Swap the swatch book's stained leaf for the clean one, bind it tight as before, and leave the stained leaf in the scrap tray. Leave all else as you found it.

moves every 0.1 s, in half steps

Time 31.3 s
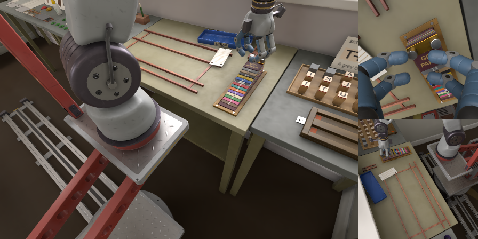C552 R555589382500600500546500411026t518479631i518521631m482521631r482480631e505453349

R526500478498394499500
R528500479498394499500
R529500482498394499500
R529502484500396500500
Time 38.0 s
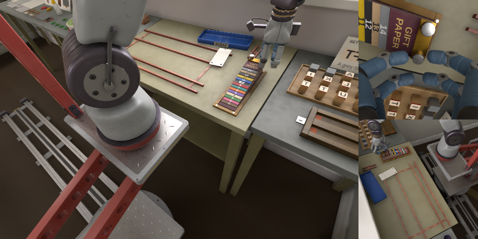C552 R568594378500600500533500594027t519479630i518521630m482516630r482484630e515459350

Ri500502500
Ri500499500
Ri500498500
Rm500501500
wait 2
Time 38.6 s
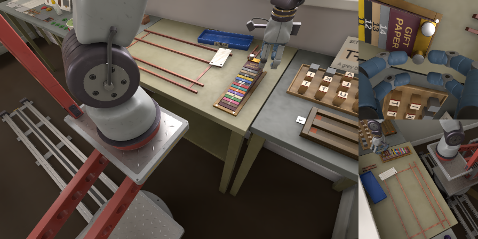C552 R568594378500600500533500594026t519479630i518521630m482520631r482480630e515459350

R500494500
R500486500500502500500
R501478498500514500500
R501476494500528500500
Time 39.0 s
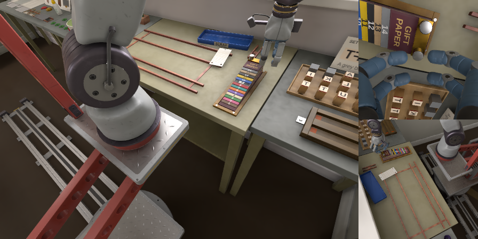C552 R568590378500600500539500592026t519479630i518521630m482521631r482480630e514458349

R500480488500556500500
R495486484500580500500
R494492483500598500500
R493494484500606500500
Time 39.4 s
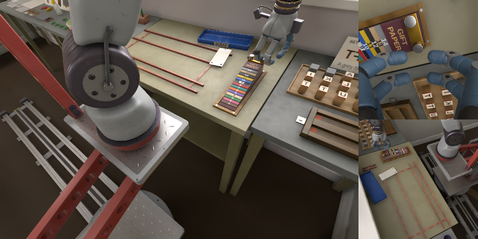C552 R568588375500600500584500555026t519479630i518521630m482521631r482480630e511455347

R492496486502610501500
R490496490502610501500
R489496491500610500500
R489496496499610502500
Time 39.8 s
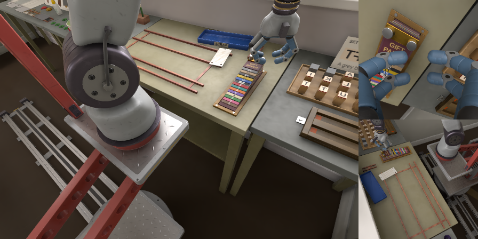C552 R565587373500600500598500479026t519479630i518521630m482521631r482480630e510454345

R489496499500610500500
R492496502500612500500
R493496505500612500500
R496496507502610501500
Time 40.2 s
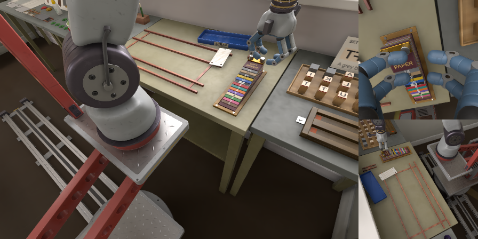C552 R564586373500600500554500416026t519479630i518521630m482521631r482480630e508453345

R500496509502610501500
R502496508500610500500
R506496510500610500500
R508496509500610500500
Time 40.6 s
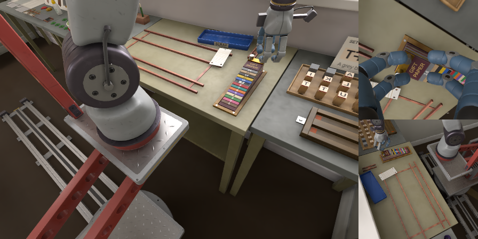C552 R565585375500600500478500402026t519479630i518521630m482521631r482480630e508453346

R511496509500606500500
R512498507500596500500
R511498504500572500500
R508498502500548500500
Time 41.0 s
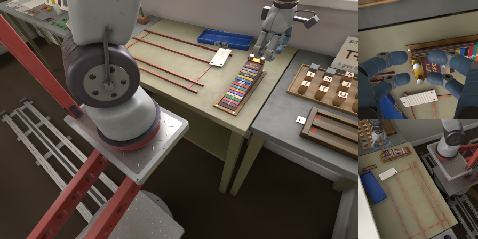C552 R567585376500600500426500432026t519479630i518521630m482521631r482480630e509454346

R503498499500524500500
R500500500
hold
hold
Rt500499503i500502503m500502503r500498503
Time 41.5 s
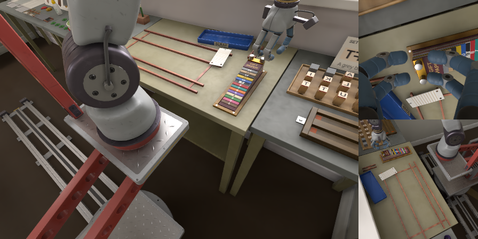C552 R567584376500600500422500438026t519479630i518521630m482521631r482480630e509454347

Rt500488511i500513511m500513511r500487511
Rt500470517i500532517m500532517r500468517
Rt500458513i500540513m500540513r500460513
Rt500467505i500534505m500534505r500466505
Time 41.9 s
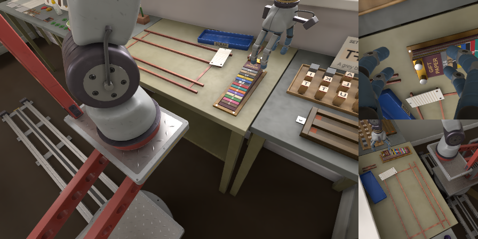C552 R567584376500600500422500437100t519441649i518557649m482557649r482443648e509454347

Rt500478499i500523499m500523499r500477499
Rm500512498r500488498
hold
hold
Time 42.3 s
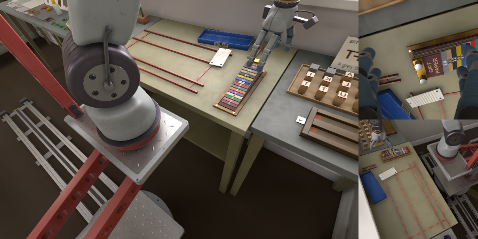C552 R567584376500600500422500437126t519426647i518574647m482574647r482427647e509454346

Rt500506500i500498499m500498499r500504500
Rt500504500i500496500m500485504r500519505
Rt500504500i500494501m500480505r500520505
Rt500506500i500492501m500480504r500520503
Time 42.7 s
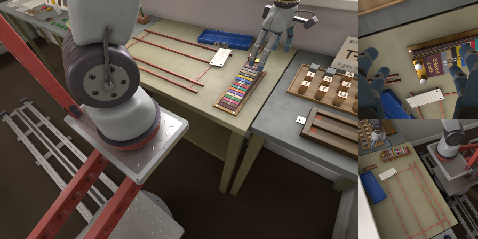C552 R567584376500600500422500437121t519432647i518569647m482558651r482444651e509454346

Rt500506501i500492501m500479503r500521502
Rt500507500i500493500m500479501r500521500
Rt500508500i500493500m500480500r500520499
Rt500508500i500493500m500486499r500514498
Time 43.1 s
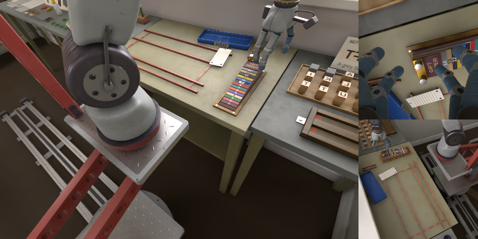C552 R567584376500600500422500437100t519442648i518559648m482533652r482469651e509454346

Rt500510499i500493500m500490498r500511498
Ri500493499m500493497r500508497
Ri500494499m500494497r500506497
Rm500494497r500504497
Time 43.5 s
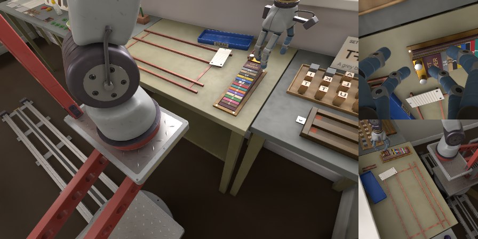C552 R567584376500600500422500437083t519451647i518550647m482524649r482479648e509454346

Rm500497499
R500504500m500497499
R500508500m500498499
R500514500
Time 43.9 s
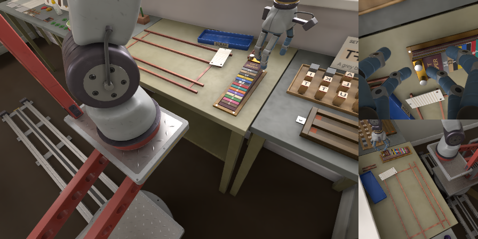C552 R567586376500600500422500437083t519451647i518550647m482520647r482480646e510454347

R500518500m500499499
R500518500500502500500
R500512500
hold
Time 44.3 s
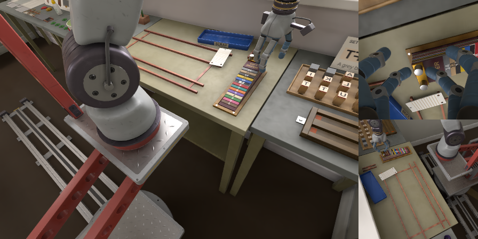C552 R567589376500600500421500438083t519451647i518550647m482519647r482480646e511456348

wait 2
Rm500492497r500508497
hold
Rm500492497r500508497
Rm500492497r500508497
Rm500492497r500508497
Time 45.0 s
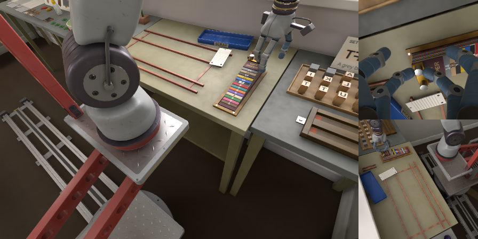C552 R567589376500600500421500438083t519451647i518550647m482514645r482486644e512456348

hold
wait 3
R505500503500466500500
R508500507500430500500
R507500511500406500500
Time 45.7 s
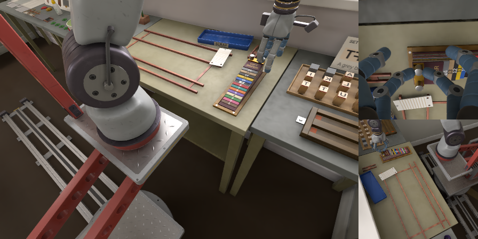C552 R568589377500600500445500417083t519451647i518550647m482514644r482487644e512456348

R506500515500394500500
R504500518500388500500
R502500517500386500500
R497500517500386500500
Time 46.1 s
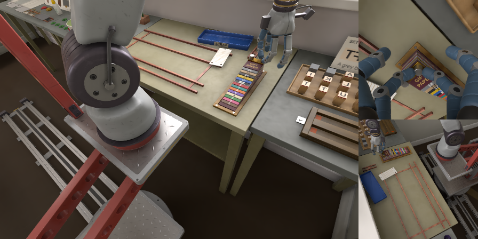C552 R569588381500600500521500402083t519451647i518550647m482514644r482487644e513457350

R493500517500386500500
R489500515500386500500
R489500512500386500500
R486500508500386500500
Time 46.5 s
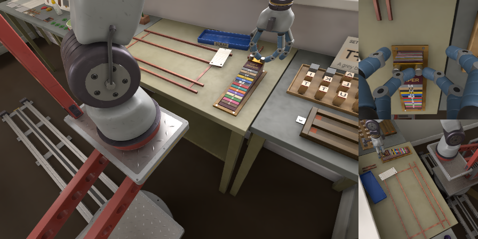C552 R567588383500600500580500440083t519451647i518550647m482514644r482487644e512457351

R484500507500386500500
R484500505500386500500
R484500500500386500500
R484500496500386500500
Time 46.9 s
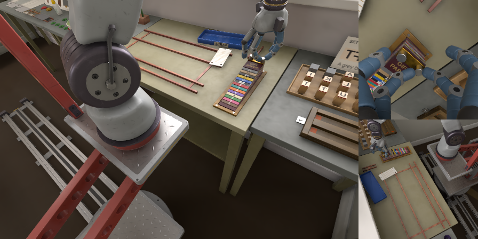C552 R563589384500600500596500527083t519451647i518550647m482513644r482487644e510456351

R483500493500386500500
R487500490500388500500
R489500487500388500500
R492500486500386500500
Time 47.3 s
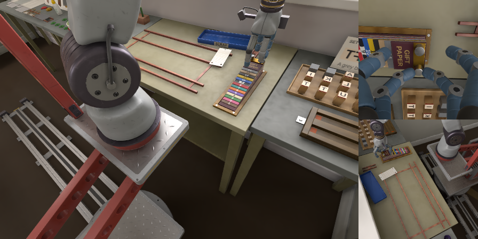C552 R560588382500600500547500588083t519451647i518550647m482513644r482487644e508455350

R494500485498386499500
R498500483498386499500
R501498482500386500500
R504500484500386500500
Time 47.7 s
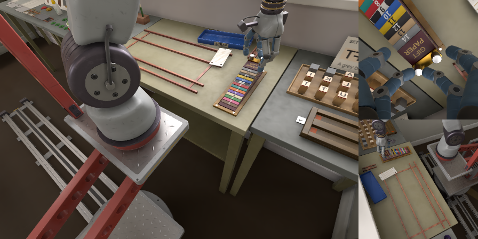C552 R560588379500600500477500597083t519451647i518550647m482513644r482487644e508454348

R509500484498386499500
R512500486498386499500
R513498489500386500500
R516500493500386500500
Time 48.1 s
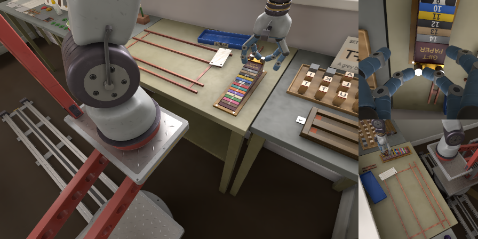C552 R563588376500600500409500541083t519451647i518550647m482513644r482487644e509454347

R516500495498388499500
R514500499498398499500
R513500501500414500500
R508500502500448500500
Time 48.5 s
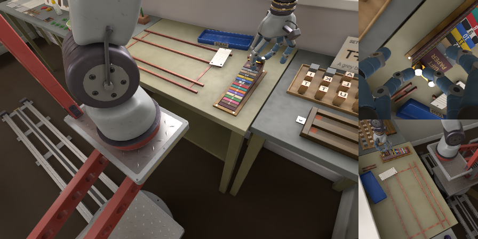C552 R566588376500600500403500475083t519451647i518550647m482513644r482487644e510455347

R503500502500480500500
R500500500
hold
R500500500501500498500m500504499r500496499
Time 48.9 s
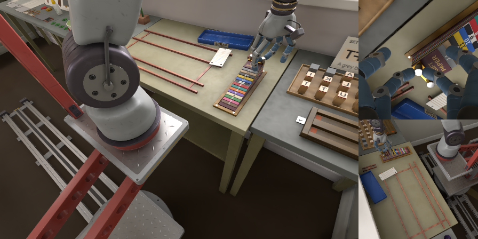C552 R566588376500600500404500472083t519451647i518550647m482514644r482487644e511455347

hold
R500500500500500500500
Rm500506501r500494501
Rm500503502r500496502
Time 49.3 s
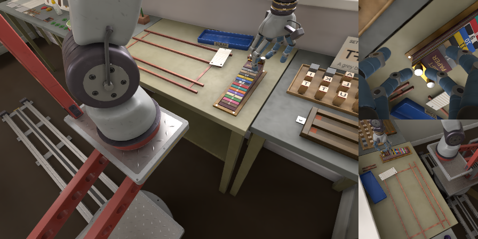C552 R566588376500600500404500472083t519451647i518550647m482519644r482481643e511455347

Rm500501502r500499502
hold
Rm500500501r500501501
Rm500500501r500500501
Rr500499501
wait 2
R494496499500534500500
R489492499500568500500
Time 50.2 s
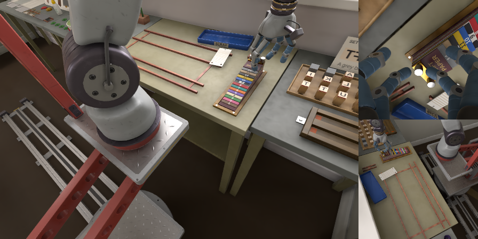C552 R565588376500600500402500480083t519451647i518550647m482520646r482480646e510455347

R486490501500594500500
R484492505502606501500
R484496507502612501500
R486500508502614501500
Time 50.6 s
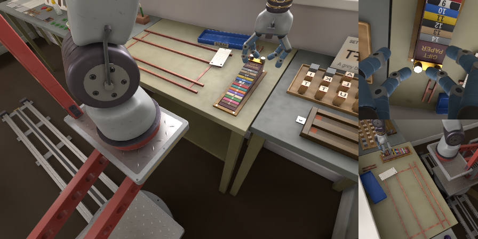C552 R562587376500600501409500541083t519451647i518550647m482520646r482480646e508453347

R489500512500614500500
R490500513500614500500
R493500517502614501500
R497500517502614501500
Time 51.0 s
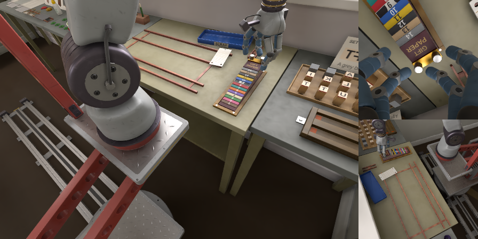C552 R560587379501600500477500597083t519451647i518550647m482520646r482480646e506453348

R502500517502614501500
R505500516501614503500
R506500515502614501500
R510500515502614501500
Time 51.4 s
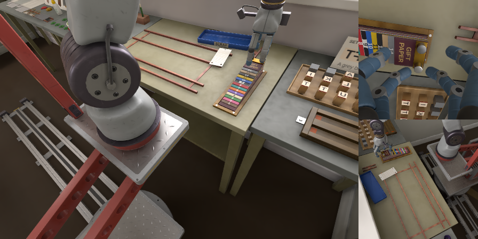C552 R561587382500600500555500583083t519451647i518550647m482520646r482480646e507454350

R514500512500614500500
R516500509500614500500
R516500504502614501500
R518500501502614501500
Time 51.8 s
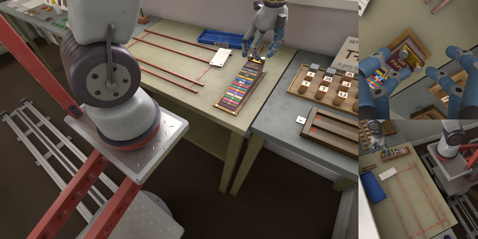C552 R564586384500600500599500517083t519451647i518550647m482520646r482480646e509455351

R517500498502614501500
R516500495500612500500
R516500493500612500500
R513500489500614500500
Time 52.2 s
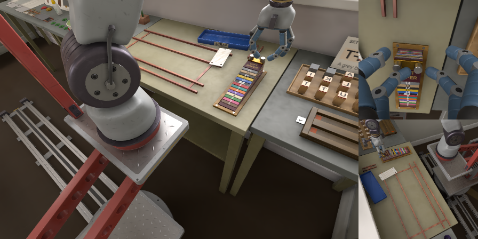C552 R567587384500600500580500441083t519451647i518550647m482520646r482480646e511456350

R511500485500614500500
R509500484502614501500
R504500484502614501500
R500500484500614500500
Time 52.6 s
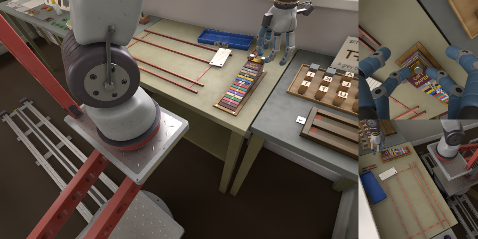C552 R569587380500600501511501401083t519451647i518550647m482520646r482480646e512456349

R498502483500612500500
R495504484500612500500
R492508486500602500500
R492510491500586500500
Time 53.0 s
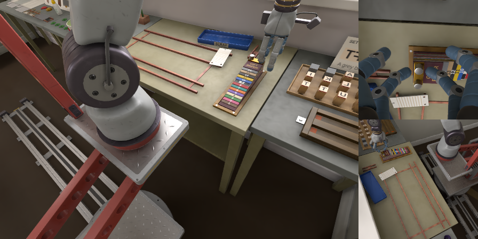C552 R568588377500600500438501422083t519451647i518550647m482520646r482480646e511456348

R494508494500552500500
hold
hold
hold
Rm500493498r500507499
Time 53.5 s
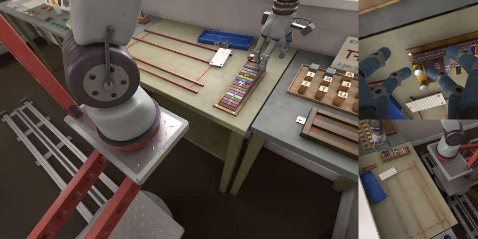C552 R567589376501600500422500438083t519451647i518550647m482520646r482480646e511456347

Rm500492497r500508497
Rm500492497r500508497
Rm500492497r500508497
Rm500492497r500508497
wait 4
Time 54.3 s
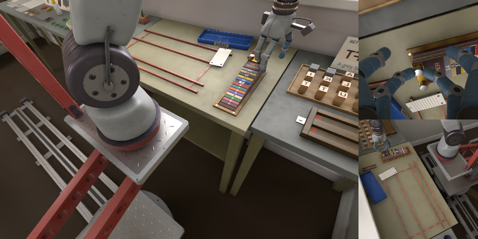C552 R567589376501600500422500437083t519451647i518550647m482514645r482487644e512456348

R504500505500468500500
R507500508500432500500
R509500512500406500500
R506500515500394500500
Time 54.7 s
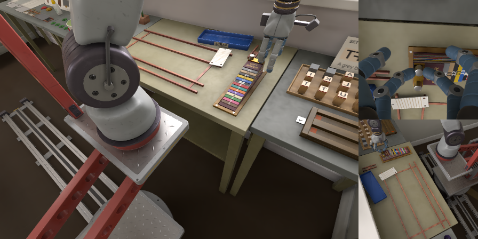C552 R568589378500600500453500412083t519451647i518550647m482514645r482488644e512456348

R505500516500388500500
R502498517498386499500
R497500517498386499500
R493500517500386500500
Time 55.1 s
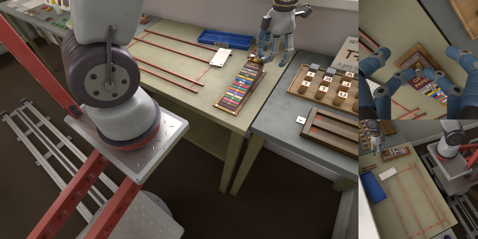C552 R569588381500600500531500405083t519451647i518550647m482514645r482487644e512457350

R490500513500386500500
R489498512500386500500
R486500508500386500500
R484500507500386500500
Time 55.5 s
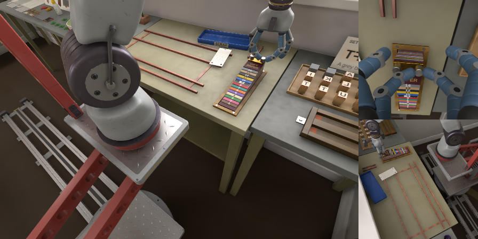C552 R567588384500600500586500449083t519451647i518550647m482514645r482487644e511457351

R482498504500386500500
R484498500498386499500
R484500496498386499500
R485500494500386500500
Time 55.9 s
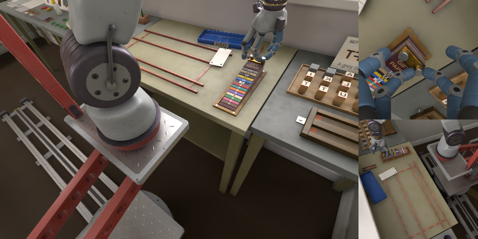C552 R563588384500600500593500537083t519451647i518550647m482514644r482487644e509456351

R487498490500386500500
R489498487500386500500
R492500486500386500500
R495500484500388500500
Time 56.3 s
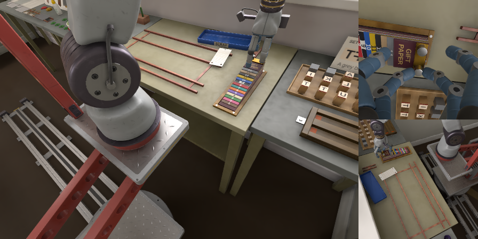C552 R560588382500600500546500589083t519451647i518550647m482513644r482487644e508454350

R500498484498386499500
R503498483499386497500
R504500484498386499500
R508500486500386500500
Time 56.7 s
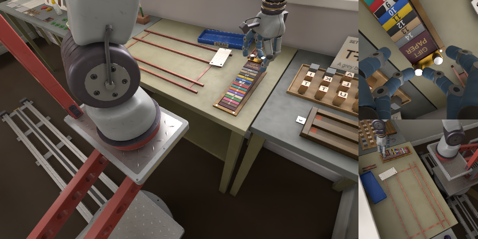C552 R560588378500600500468500595083t519451647i518550647m482513644r482486644e508454348

R511500488500386500500
R513498489498386499500
R516500493498386499500
R516500495500388500500
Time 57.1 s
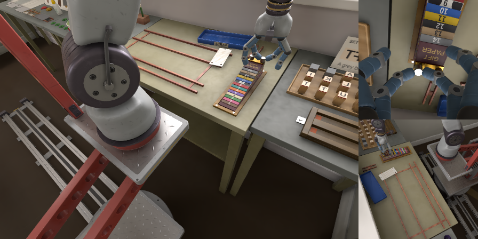C552 R563588376500600500405500532083t519451647i518550647m482513644r482487644e509454347

R515500497500398500500
R513498501501414498500
R508500502501448498500
R503500502500480500500
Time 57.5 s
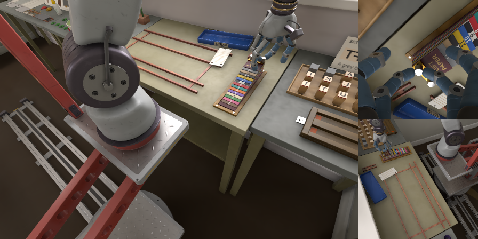C552 R566588376500600501404500473083t519451647i518550647m482514644r482487644e511455347

hold
hold
Rm500504499r500496499
hold
Rm500504499
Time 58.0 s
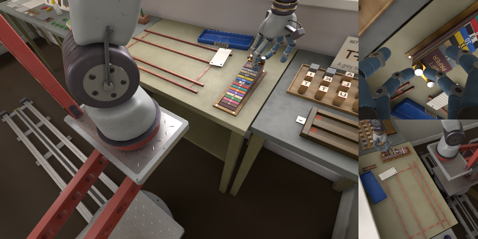C552 R566588376500600500404500472083t519451647i518550647m482516644r482485643e511455347

Rm500505501r500494501
Rm500503502r500496502
Rm500500502r500499502
hold
Rm500499501r500500501
Rr500499501
hold
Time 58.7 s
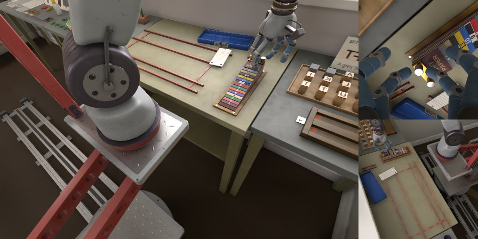C552 R566588376500600500404500472083t519451647i518550647m482519646r482480646e511455347

Rr500500501
hold
R498498499500504500500
R494496499500532500500
R489492499500566500500
R486492501500592500500
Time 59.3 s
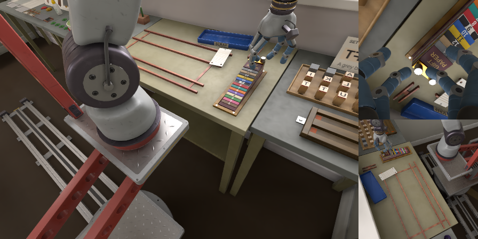C552 R565588376500600500401500487083t519451647i518550647m482519646r482480647e510454347

R485492503500606500500
R484496507500612500500
R486498508502614501500
R489500512502614501500
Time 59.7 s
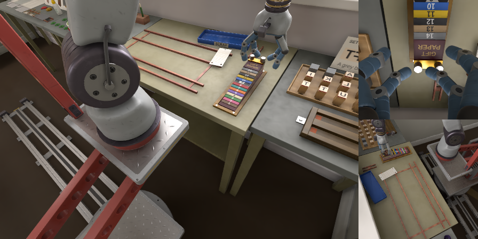C552 R562586377500600500425500566083t519451647i518550647m482519646r482480647e507453347

R490500513501614503500
R493502517501614503500
R497500517500614500500
R502500517500614500500
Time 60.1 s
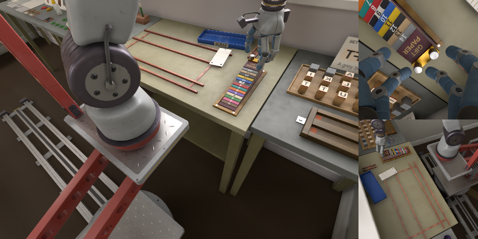C552 R560587379500600500487500599083t519451647i518550647m482519646r482480647e507453348

R505500516502614501500
R507500516502614501500
R510500515500614500500
R512500511500614500500
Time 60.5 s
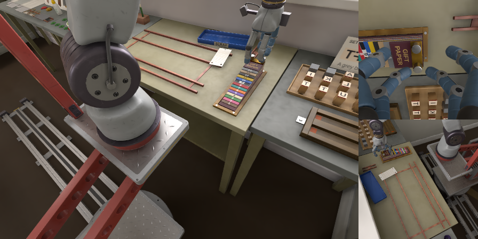C552 R562586383500600500571500571083t519451647i518550647m482519646r482480647e508454350

R514500508502614501500
R518500505502614501500
R517500503502614501500
R517500498500614500500
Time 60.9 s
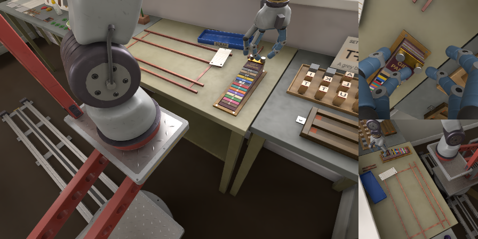C552 R565587384500600500600500497083t519451647i518550647m482519646r482480647e510456351

R516500495500614500500
R516502493500612500500
R513500489500612500500
R511500485500614500500
